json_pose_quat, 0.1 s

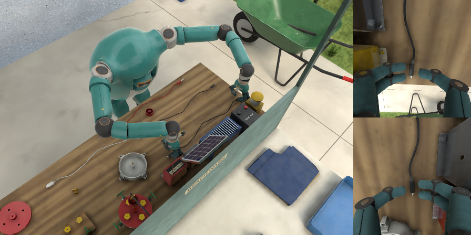R 563 -173 24, 1 2 -100, 100 1 1, 23, tips 0 -21 129, 12 19 131, -12 19 131. L 558 363 23, -1 0 -100, -100 -2 1, 22, tips 0 20 130, 12 -19 130, -12 -19 130. Base. Camera 1081 -726 1459, -38 42 -83, 69 73 5
{"right": {"position": [0.563, -0.173, 0.024], "rotation": [0.003, -0.705, -0.709, -0.008], "gripper": 0.023, "thumb": [0.000, -0.021, 0.129], "index": [0.012, 0.019, 0.131], "middle": [-0.012, 0.019, 0.131]}, "left": {"position": [0.558, 0.363, 0.023], "rotation": [0.003, 0.712, -0.702, -0.002], "gripper": 0.022, "thumb": [0.000, 0.020, 0.130], "index": [0.012, -0.019, 0.130], "middle": [-0.012, -0.019, 0.130]}, "base": [0.000, 0.000, 0.000]}

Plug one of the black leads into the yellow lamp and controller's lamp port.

{"right": {"position": [0.563, -0.173, 0.006], "rotation": [0.003, -0.704, -0.710, -0.009], "thumb": [0.000, -0.020, 0.129], "index": [0.012, 0.019, 0.130], "middle": [-0.012, 0.019, 0.130]}, "left": {"position": [0.558, 0.363, 0.005], "rotation": [0.003, 0.712, -0.702, -0.001], "gripper": 0.023, "thumb": [0.000, 0.021, 0.130]}}
